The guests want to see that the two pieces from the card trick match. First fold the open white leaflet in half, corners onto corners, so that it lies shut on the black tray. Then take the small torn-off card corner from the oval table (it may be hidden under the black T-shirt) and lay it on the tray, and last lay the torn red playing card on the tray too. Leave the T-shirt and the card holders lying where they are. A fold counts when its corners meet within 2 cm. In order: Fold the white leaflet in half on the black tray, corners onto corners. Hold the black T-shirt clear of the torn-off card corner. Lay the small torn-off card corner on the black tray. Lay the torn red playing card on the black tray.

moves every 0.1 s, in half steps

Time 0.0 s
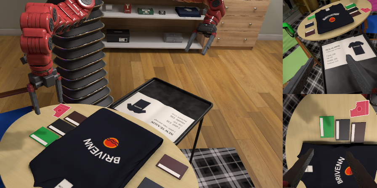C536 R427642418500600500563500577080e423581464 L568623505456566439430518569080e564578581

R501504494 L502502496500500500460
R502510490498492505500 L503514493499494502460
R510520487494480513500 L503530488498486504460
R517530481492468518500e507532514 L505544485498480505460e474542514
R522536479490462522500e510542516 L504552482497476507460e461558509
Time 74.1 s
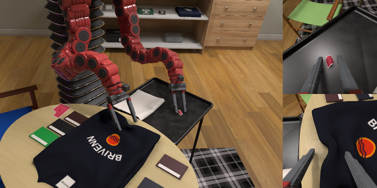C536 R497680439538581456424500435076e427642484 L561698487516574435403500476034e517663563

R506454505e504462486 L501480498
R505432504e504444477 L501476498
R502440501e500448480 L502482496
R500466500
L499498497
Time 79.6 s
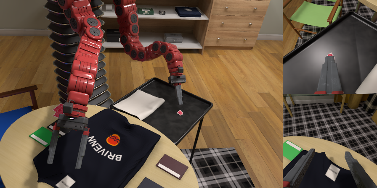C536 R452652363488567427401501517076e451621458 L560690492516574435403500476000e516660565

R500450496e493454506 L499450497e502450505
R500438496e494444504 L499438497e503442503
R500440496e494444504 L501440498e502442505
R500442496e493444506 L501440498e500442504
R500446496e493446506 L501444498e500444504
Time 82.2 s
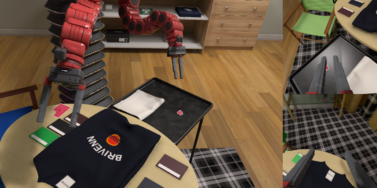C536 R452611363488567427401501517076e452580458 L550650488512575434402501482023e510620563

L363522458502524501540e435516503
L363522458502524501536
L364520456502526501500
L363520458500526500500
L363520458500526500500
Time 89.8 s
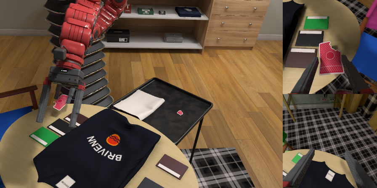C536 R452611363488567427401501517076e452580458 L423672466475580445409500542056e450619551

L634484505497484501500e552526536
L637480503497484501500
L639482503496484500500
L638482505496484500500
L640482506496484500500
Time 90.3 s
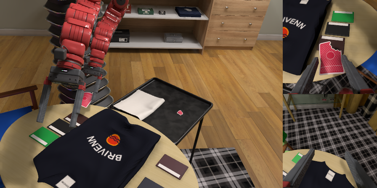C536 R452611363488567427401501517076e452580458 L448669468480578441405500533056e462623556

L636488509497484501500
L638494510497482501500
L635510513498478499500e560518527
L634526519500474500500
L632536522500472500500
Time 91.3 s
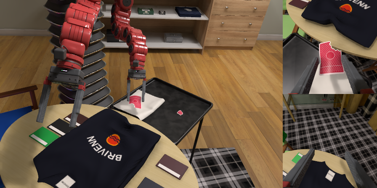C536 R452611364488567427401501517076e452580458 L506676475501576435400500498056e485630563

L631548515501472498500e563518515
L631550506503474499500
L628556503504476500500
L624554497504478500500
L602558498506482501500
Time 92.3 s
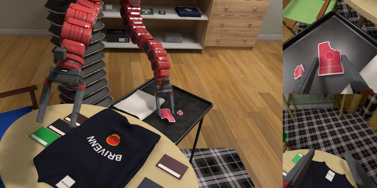C536 R452611363488567427401501517076e452580458 L542696477516579441403500475056e506631558

hold
hold
hold
L499506497
hold
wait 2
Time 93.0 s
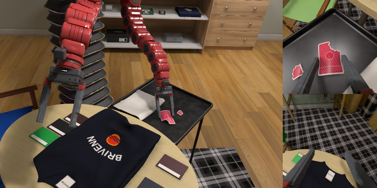C536 R452611363488567427401501517076e452580458 L542698477516579441403501475056e507631557

L501502498500500500520
hold
hold
L499504497
hold
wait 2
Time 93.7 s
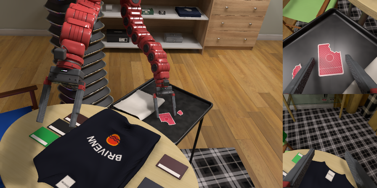C536 R452611363488567427401501517076e452580458 L542698477516579441403501475076e507632557

hold
L501502498
L501492498
L500478500
L498454504500502500500
L498430510498504499500
L498416530497508501500
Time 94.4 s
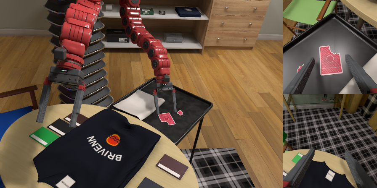C536 R452611363488567427401501517076e452580458 L542691478515579441403501476076e505631559

L495412550497512501500
L494414567497516501500e497498571
L492416575498518499500e503496576
L490418581498518499500
L492418582498518499500
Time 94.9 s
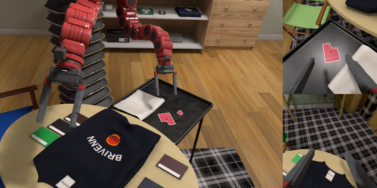C536 R452611364488567427401501517076e452579458 L541673491510578438401501485076e504630570

L489420583497518501500
L491424579498518499500
L492446556500514500500
hold
hold
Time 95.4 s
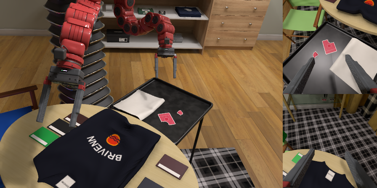C536 R452611364488567427401501517076e452579458 L539659505504576436400501495076e505627579

L500500500
hold
hold
L501502498
hold
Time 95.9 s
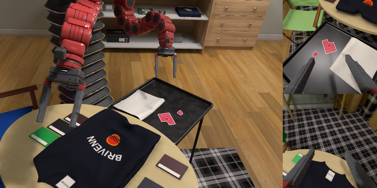C536 R452611364488567427401501517076e452579458 L539659506503577436400501495076e506627579

hold
hold
hold
hold
hold
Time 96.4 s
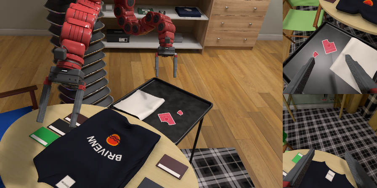C536 R452611363488567427401501517076e452579458 L539659506503577436400501496076e506627579

done
